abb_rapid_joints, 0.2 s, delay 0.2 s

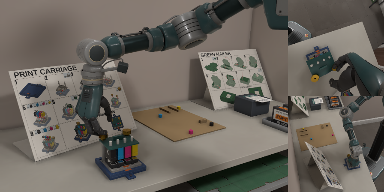R joints 58 15 -79 72 60 -82 -29, 520 -12 127, -4 -60 -80, 6 80 -60, 29, tips 15 24 124, 23 68 125, 6 68 125, -10 40 66, -21 39 59. Torso joints 911. Base. Camera 53 692 445, 42 -87 -26, -90 -44 1
MoveAbsJ [58.2,14.8,-79.3,72.4,59.9,-82.3,-29.2], vmax, fine, tool0;
g_MoveTo 29.5;
Set_thumb [15.0,23.6,124.3];
Set_index [23.4,68.0,125.1];
Set_middle [6.2,68.2,125.0];
Set_ring [-10.1,40.0,65.9];
Set_little [-21.2,39.4,59.3];
Set_torso [911.0];
Set_base [0.0,0.0,0.0];

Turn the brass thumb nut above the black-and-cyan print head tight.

MoveAbsJ [53.1,15.5,-70.5,71.9,53.9,-86.2,18.3], vmax, fine, tool0;
g_MoveTo 35.9;
Set_thumb [14.9,23.5,124.3];
Set_index [24.4,75.0,126.1];
Set_middle [6.2,74.2,127.0];
Set_ring [-10.2,40.3,65.5];
Set_little [-21.5,39.4,58.6];
Set_base [-0.1,-0.1,0.0];
